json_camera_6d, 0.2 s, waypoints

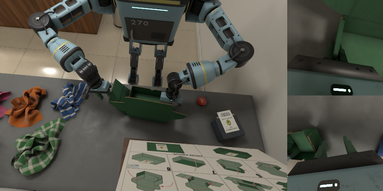R -200 12 888, 23 56 80, -95 -5 30, 52. L 143 95 929, -3 79 61, -98 -15 14, 15. Base. Camera 896, 3 -44 -90
{"right": {"position": [-0.200, 0.012, 0.888], "rotation": [-0.207, 0.827, -0.523, -0.951, -0.046, 0.304], "gripper": 0.052}, "left": {"position": [0.143, 0.095, 0.929], "rotation": [-0.200, 0.589, -0.783, -0.979, -0.148, 0.139], "gripper": 0.015}, "base": [0.000, 0.000, 0.000]}

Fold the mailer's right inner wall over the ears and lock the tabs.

{"right": {"position": [-0.165, 0.016, 0.876], "rotation": [-0.229, 0.816, -0.530, -0.907, 0.018, 0.420], "gripper": 0.066}, "left": {"position": [0.142, 0.099, 0.936], "rotation": [-0.201, 0.587, -0.785, -0.979, -0.142, 0.145], "gripper": 0.013}, "base": [0.000, 0.000, 0.000]}
